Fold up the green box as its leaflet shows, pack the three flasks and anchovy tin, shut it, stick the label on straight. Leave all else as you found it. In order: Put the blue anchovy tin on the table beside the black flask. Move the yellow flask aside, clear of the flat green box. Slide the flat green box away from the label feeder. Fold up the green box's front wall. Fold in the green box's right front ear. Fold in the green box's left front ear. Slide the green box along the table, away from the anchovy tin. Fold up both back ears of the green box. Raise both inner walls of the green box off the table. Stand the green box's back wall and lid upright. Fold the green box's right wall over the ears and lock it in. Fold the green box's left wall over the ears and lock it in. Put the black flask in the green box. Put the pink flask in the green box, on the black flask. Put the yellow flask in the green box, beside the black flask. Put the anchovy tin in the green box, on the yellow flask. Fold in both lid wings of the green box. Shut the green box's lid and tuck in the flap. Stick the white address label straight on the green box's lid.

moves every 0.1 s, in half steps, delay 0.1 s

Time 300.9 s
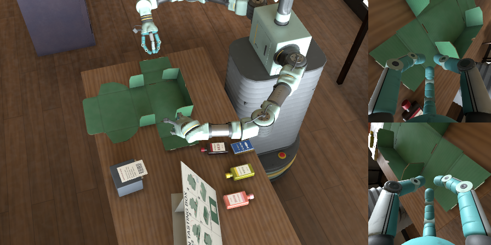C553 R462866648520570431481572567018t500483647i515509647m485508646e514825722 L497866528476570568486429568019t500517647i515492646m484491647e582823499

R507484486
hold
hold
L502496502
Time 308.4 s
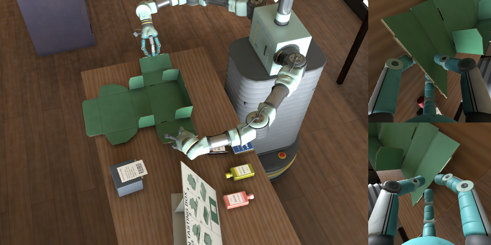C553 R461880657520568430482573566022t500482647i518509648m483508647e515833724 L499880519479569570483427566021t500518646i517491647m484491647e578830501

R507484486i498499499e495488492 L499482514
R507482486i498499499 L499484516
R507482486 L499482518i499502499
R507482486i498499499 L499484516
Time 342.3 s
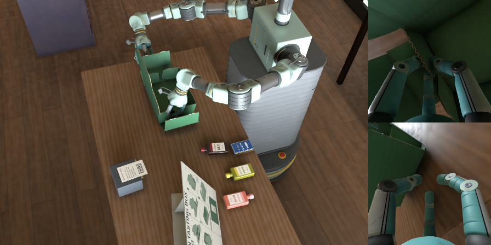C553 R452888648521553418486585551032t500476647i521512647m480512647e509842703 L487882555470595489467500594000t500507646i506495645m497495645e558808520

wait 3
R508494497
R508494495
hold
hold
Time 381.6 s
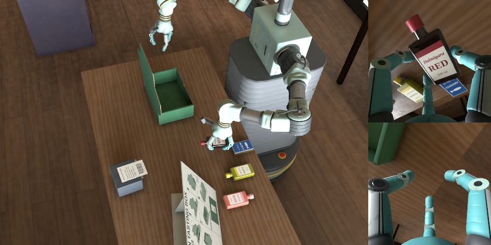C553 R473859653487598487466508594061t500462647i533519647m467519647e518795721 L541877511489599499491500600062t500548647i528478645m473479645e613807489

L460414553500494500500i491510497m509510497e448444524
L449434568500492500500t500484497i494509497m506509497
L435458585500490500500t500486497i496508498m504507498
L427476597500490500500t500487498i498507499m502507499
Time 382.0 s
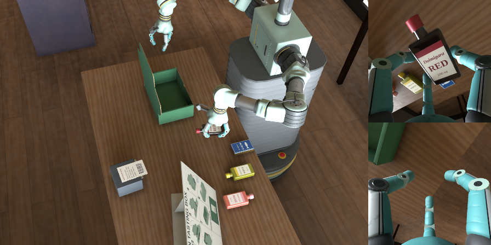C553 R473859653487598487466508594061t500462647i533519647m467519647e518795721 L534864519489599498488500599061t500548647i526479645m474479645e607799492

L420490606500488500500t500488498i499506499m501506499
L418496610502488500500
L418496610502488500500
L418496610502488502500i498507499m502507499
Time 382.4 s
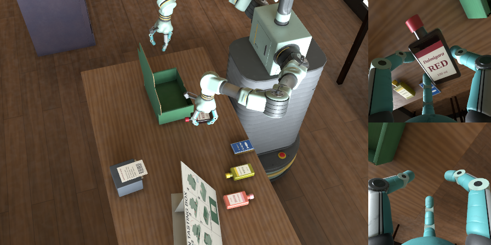C553 R473859653487598487466508594061t500462647i533519647m467519647e518795721 L521862535490599498482501598062t500548647i527478645m473478645e590794500

L418496610500488502500
L418498610500488502500
L418498610500488500500
L418496610500488500500
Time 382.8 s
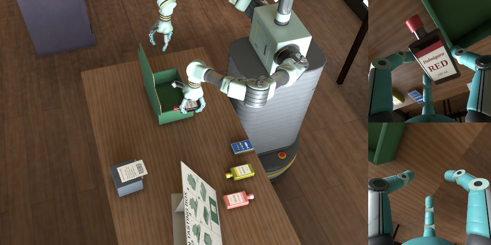C553 R473859653487598487466508594061t500462647i533519647m467519647e518795721 L508862552490599497475501597062t500548647i527478645m473478645e573793511

L418496608500488500500
L422496602500488502500
L444496576
L469496544
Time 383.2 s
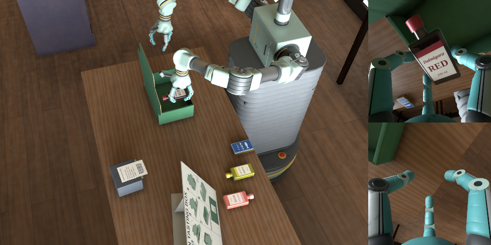C553 R473859653487598487466508594061t500462647i533519647m467519647e518795721 L495862569491600496469501595062t500548647i527478645m473478645e558793527

hold
L500496502
hold
hold
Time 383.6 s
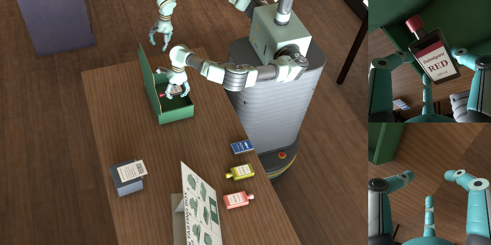C553 R473859653487598487466508594061t500462647i533519647m467519647e518795721 L492862572490599496468501595062t500548647i527478645m473478645e554794532

hold
hold
L504496498
L504496496
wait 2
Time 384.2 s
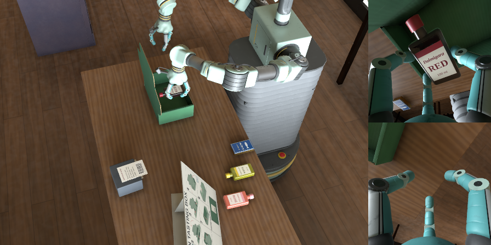C553 R473859653487598487466508594061t500462647i533519647m467519647e518795721 L492862572490599496468501595062t500548647i527478645m473478645e554794532

hold
hold
L494528498t500487498i497507499m503507499
L484560495
L481590493
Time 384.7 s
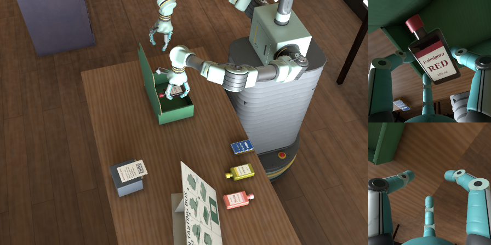C553 R473859653487598487466508594061t500462647i533519647m467519647e518795721 L492864572490599496468501595062t500548647i527478645m473478645e554794532

L482600493
L490598495
L498592498
L502578498t500488498i499506499m502506499
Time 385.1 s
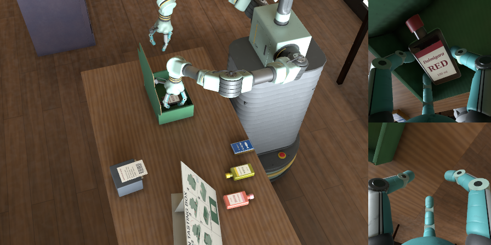C553 R473859653487598487466508594061t500462647i533519647m467519647e518795721 L489880571491599496468501595062t500548647i527478645m473478645e550804532

L504564500
L504542500
hold
hold
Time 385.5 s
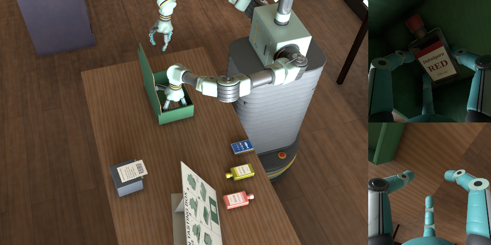C553 R473859653487598487466508594061t500462647i533519647m467519647e518795721 L489890571490599496468501595062t500547647i527478645m474478645e549812532

hold
L502500498t500491499i498505499m501505499
Lt500497500i499502500m500502500
Lt500501500i501500500m499500500
Lt500502500i502499500m498499500
Lt500503500i504498500m497498500
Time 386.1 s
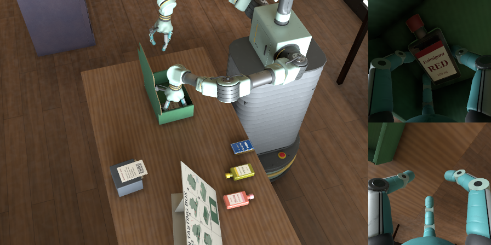C553 R473859653487598487466508594061t500462647i533519647m467519647e518795721 L489891571490599496468501595064t500549647i528478645m473477645e549812532

Lt500504500i505498500m496498500
Lt500509500i516494501m483494501
Lt500506500i515496501m484496501
Lt500501500i512498501m487498501
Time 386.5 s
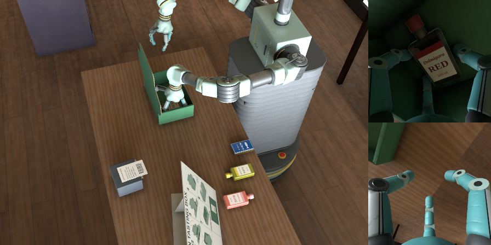C553 R473859653487598487466508594061t500462647i533519647m467519647e518795721 L488891571490599496468501595081t500556647i537474646m464474646e549812532

Lt500496499m492500500
Lt500496500m494500500
Lm495500500
Li501500500
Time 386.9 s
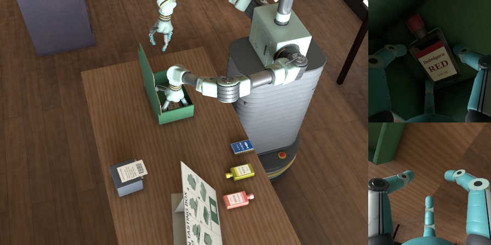C553 R473859653487598487466508594061t500462647i533519647m467519647e518795721 L488891571490599496468501595090t500553647i545473647m454474646e549812532

Lm497500500
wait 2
L504468500t500506500i505497500m492497501
L504436500m492496501
L506406500m495497500
L510394499m501499500
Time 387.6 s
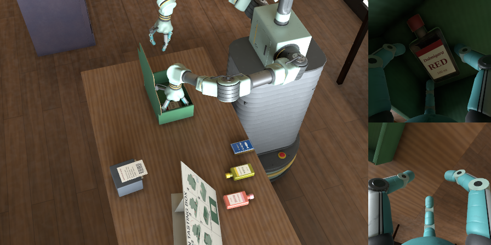C553 R473859653487598487466508594061t500462647i533519647m467519647e518795721 L489888571490599496468501595099t500557647i549472647m448471647e549810532

L519394493i501500500
L527398484m502500500
L541412465
L550430442
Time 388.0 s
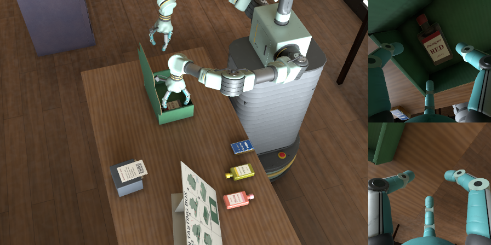C553 R473859653487598487466508594061t500462647i533519647m467519647e518795721 L491870570490599496468501595102t500559647i550471647m448470647e554797530

L561454414
L566474391500502500500
L571488377
L572496371
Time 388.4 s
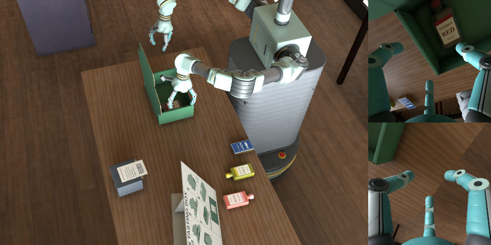C553 R473859653487598487466508594061t500462647i533519647m467519647e518795721 L500863557490599496468500595102t500559647i550471647m449470647e565793517

L572498369
L572500367500502498500
L572500367
L574500367
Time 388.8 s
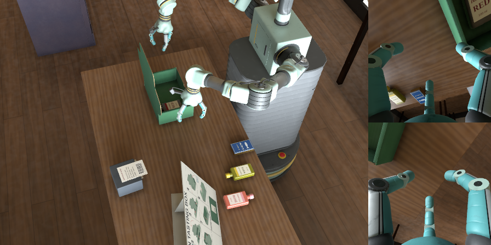C553 R473859653487598487466508594061t500462647i533519647m467519647e518795721 L509863539490599496469500595102t500559647i550471647m449470647e577794507

L572500367500502500500
L572498369
L572498369500502500500
L572498369e587512466
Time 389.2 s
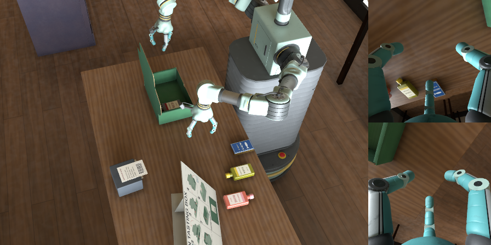C553 R473859653487598487466508594061t500462647i533519647m467519647e518795721 L520863518490599497470500595102t500559647i550471647m449470647e593797497

L572500369500502500500e582518470
L572498369e576516476
L572498369498502500500e570528477
L572498369498502500500e564534481
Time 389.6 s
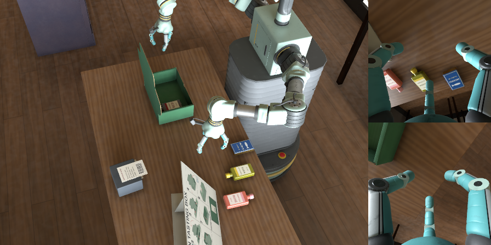C553 R473859653487598487466508594061t500462647i533519647m467519647e518795721 L531863497490599497471499596102t500559647i550471647m449470647e608800492

L572498369
L572500369
L570500371500502498500e533530490
L570504373e527526494
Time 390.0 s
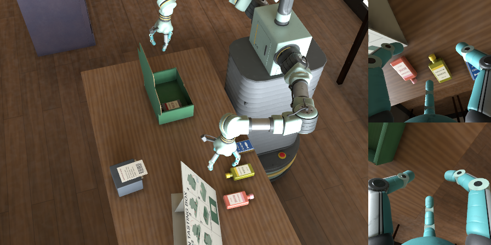C553 R473859653487598487466508594061t500462647i533519647m467519647e518796721 L542863476489599497472500596102t500559647i550471647m449470647e619805489

L567516379
L563534386498502500500
L558558398
L549574413
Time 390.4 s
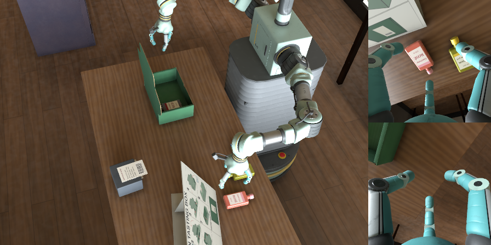C553 R473859653487598487466508594061t500462647i533519647m467519647e518795721 L552866456490599498473499596102t500559647i550471647m449470647e623809488

L535562440
L520536467
hold
hold
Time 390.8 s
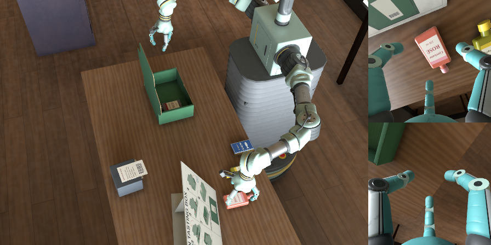C553 R473859652487598487466508594061t500462647i533519647m467519647e518795721 L559876445490599498473500596102t500559647i550471647m449470647e623813487

hold
hold
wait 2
L500496506
hold
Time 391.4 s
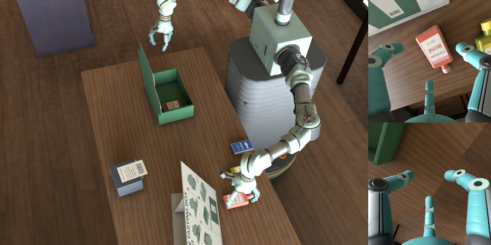C553 R473859652487598487466508594061t500462647i533519647m467519647e518795721 L559876444490599497473500596102t500559647i550471647m449470647e623813487

hold
hold
hold
L504524502500502500500
L506552502
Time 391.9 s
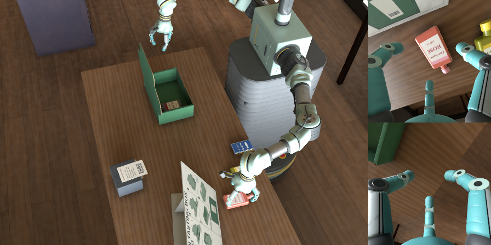C553 R473859653487598487466508594061t500462647i533519647m467519647e518795721 L559876445490599497473500596102t500559647i550471647m449470647e623813487

L506568500
L506566500500502500500
L504554502
L502542502
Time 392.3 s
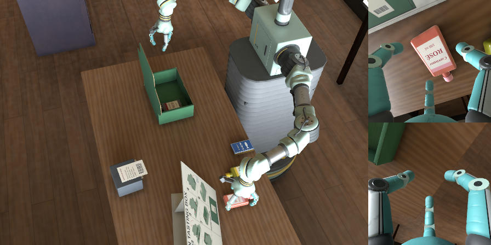C553 R473859652487598487466508594061t500462647i533519647m467519647e518795721 L559888444490599497475500597102t500559647i550471647m449470647e622817487

L502526504
hold
hold
hold
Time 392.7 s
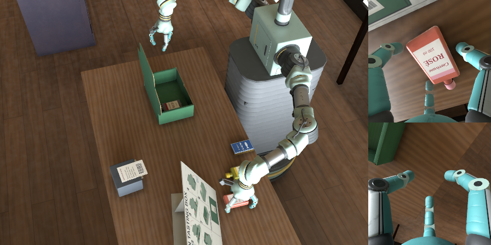C553 R473859653487598487466508594061t500462647i533519647m467519647e518795721 L559891445490599497475500597102t500559647i550471647m449470647e622819487

Lm501501500
hold
Lt500492500i493504500m507504500
Lt500488500i490506500m510506500
Li490506500m510506500
Lt500493500i490506500m510506500
Li496502500m504503500
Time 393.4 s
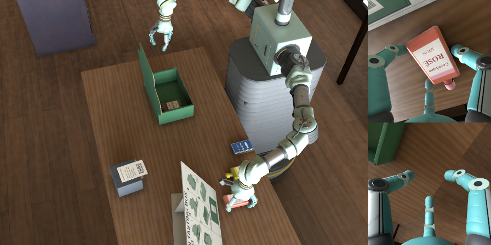C553 R473859652487598487466508594061t500462647i533519647m467519647e518795721 L559891445490599497475500597083t500549647i542475647m457475647e622819487

Lt500502500i501500500m504503500
Lm504503500
hold
Lt500499500i498501500m501501500
Lt500489499i487507498m511507498
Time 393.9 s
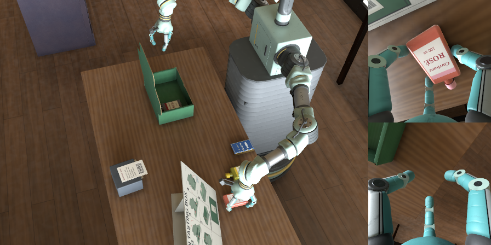C553 R473859652487598487466508594061t500462647i533519647m467519647e518795721 L559891445490599498475500597078t500550647i541476647m462478647e622819487

Lt500480497i476514494m521513494
Lt500475494i472517490m528517489
Lt500475494i480516492m521516491
Lt500473493i487516494m515517493
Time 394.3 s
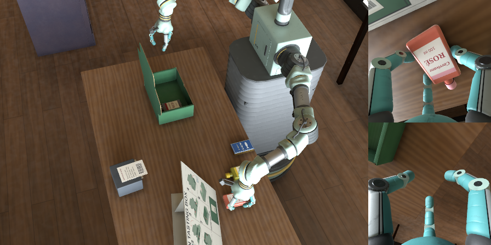C553 R473859652487598487466508594061t500462647i533519647m467519647e518795721 L559891445490599498475500597058t500548647i524479644m476480644e622819487

Lt500478495i498514498m503515498
Lt500482497i503513500m497513500
Lt500485498i507511501m493512501
Lt500486498i507508501m493509501
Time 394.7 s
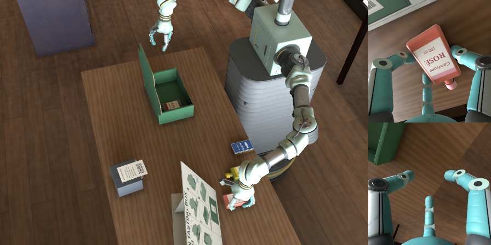C553 R473859652487598487466508594061t500462647i533519647m467519647e518795721 L559891445490599498475500597058t500548647i525480645m477480645e622819487

L502490502t500488499i507507501m492507501
L500460504i507506500
L497424508i506506500
L495390514t500485498i503509500m497510499
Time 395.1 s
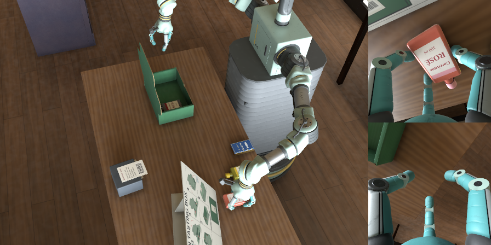C553 R473859652487598487466508594061t500462647i533519647m467519647e518795721 L559889445490599498475500597063t500549647i528480646m472480646e622818487

L492372521t500478496i499513498m503513497
L485376535t500476495i496515497m505515496
L476390550t500479496i497515497m504515497
L465416572t500480496i499514497m502514497e488464505
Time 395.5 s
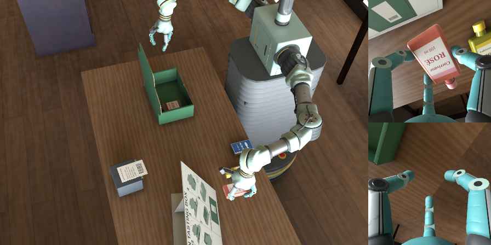C553 R473859653487598487466508594061t500462647i533519647m467519647e518795721 L557869449490599497475500597062t500549647i528480646m473481645e624811487

L453440591500498500500i500514498m501514498e484470505
L444464610e478476504
L439480622t500478496i499514498m502514497e471478506
L434490629500498500500t500477496i498514498m502515497
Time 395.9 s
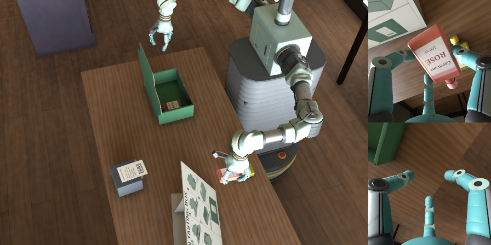C553 R473859653487598487466508594061t500462647i533519647m467519647e518795721 L550863461490599497474500597062t500550647i529481646m473482646e623808488

L432494631
L432496631i498514497
L432496631502498500500
L432496633
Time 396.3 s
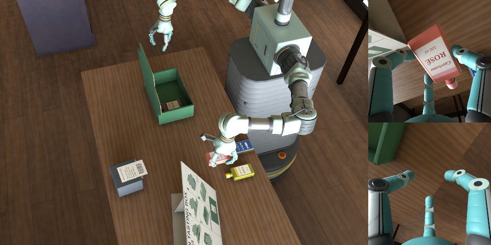C553 R473859653487598487466508594061t500462647i533519647m467519647e518795721 L538862484490599497473501596062t500550647i529482646m473482645e614805489

L432496633500496500500
L432496633
L432496631
L432496631502498502500
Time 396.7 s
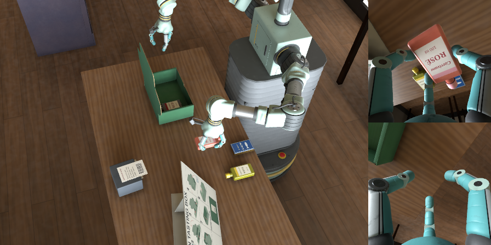C553 R473859653487598487466508594061t500462647i533519647m467519647e518795721 L528862502491599496472501596062t500550647i529482646m473482645e605802492

L432496631502498502500
L432496631
L432496631
L432496631500498500500
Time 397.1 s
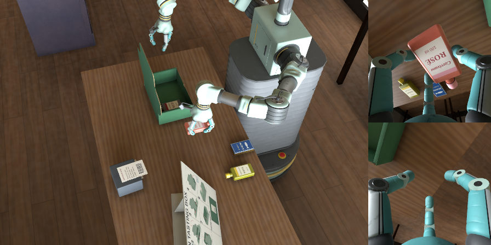C553 R473859653487598487466508594061t500462647i533519647m467519647e518795721 L517862522490599496471501596062t500550647i529482646m473482645e591800497

L432498631
L432496631
L432498631502498500500
L432496631502498502500
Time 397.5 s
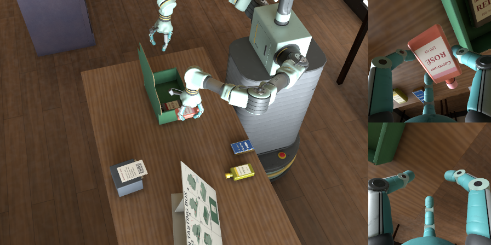C553 R473859653487598487466508594061t500462647i533519647m467519647e518795721 L504862545491599496470501595062t500550647i529482646m473482645e570798511

L432496629
L432496629500498502500
L437496624
L455498591500498500500
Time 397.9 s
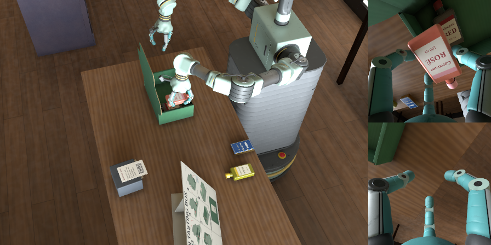C553 R473859653487598487466508594061t500462647i533519647m467519647e518795721 L495862563490599496469501595062t500550647i529482646m473482645e560798522

L476496552
hold
hold
L504496498502500502500
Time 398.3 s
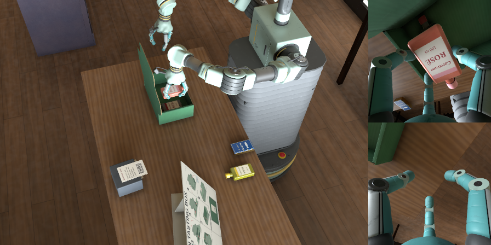C553 R473859653487598487466508594061t500462647i533519647m467519647e518795721 L490862572491599496468501595062t500550647i529482646m473482645e552798532

hold
hold
hold
L492522493
L485546491
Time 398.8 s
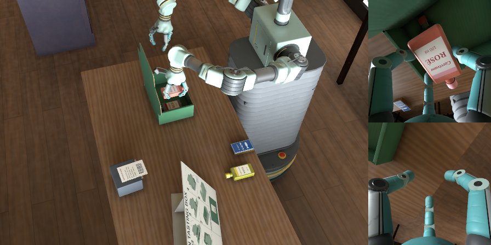C553 R473859653487598487466508594061t500462647i533519647m467519647e518795721 L490862572490599496468500595062t500550647i529482646m473482645e552799531

L483570489
L487578491
L492576493
L496570496
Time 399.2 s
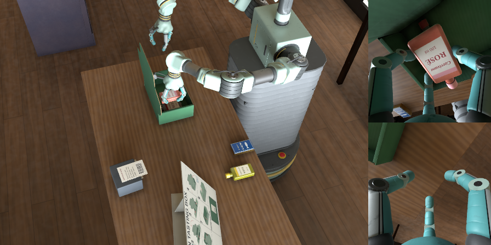C553 R473859653487598487466508594061t500462647i533519647m467519647e518795721 L487871571490599497468500595062t500550647i529482646m473482645e551804532

L500558498
L502546500
L502528500
L504514500
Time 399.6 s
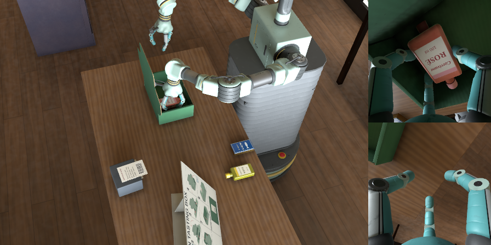C553 R473859653487598487466508594061t500462647i533519647m467519647e518795721 L486883570490599496468500595062t500550647i529482646m473482645e549812532

hold
hold
hold
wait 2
L502496498
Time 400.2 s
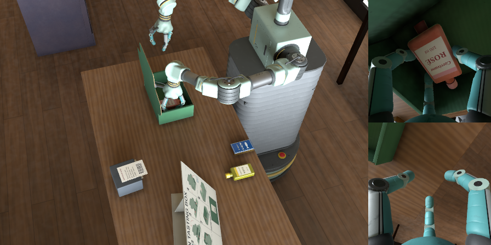C553 R473859653487598487466508594061t500462647i533519647m467519647e518795721 L487884570490599496468500595062t500550647i529482646m473482645e549812532

L504496496
hold
L504496496
hold
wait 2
